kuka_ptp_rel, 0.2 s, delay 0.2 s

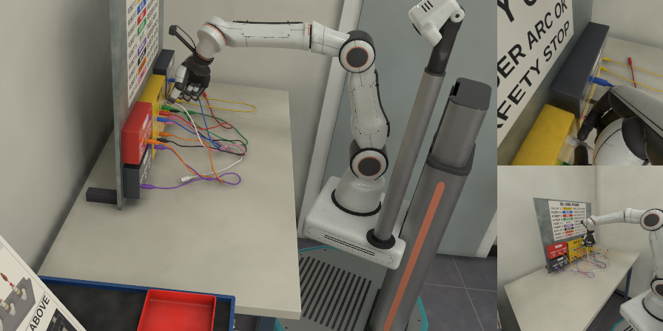R joints -17 12 85 -33 70 80, 696 186 145, 24 52 -82, 40 -82 -41, 0, tips 21 51 154, 25 81 158, 9 64 89, -14 61 80, -31 60 72. Torso joints 310. Base. Camera -102 1473 918, 30 -78 -55, -90 -42 11

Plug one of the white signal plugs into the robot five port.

PTP_REL {A1 0.35, A2 -3.42, A3 2.91, A4 -0.03, A5 0.35, A6 -0.85}
GRIP(9.5)
SET_thumb({thumb_x 2.5, thumb_y -1.1, thumb_z 0.0})
SET_index({index_x -0.5, index_y 3.3, index_z -0.5})
SET_middle({middle_x 0.0, middle_y -0.3, middle_z 5.9})
SET_ring({ring_x 0.1, ring_y -2.1, ring_z 5.9})
SET_little({little_x -0.2, little_y -1.0, little_z 4.8})
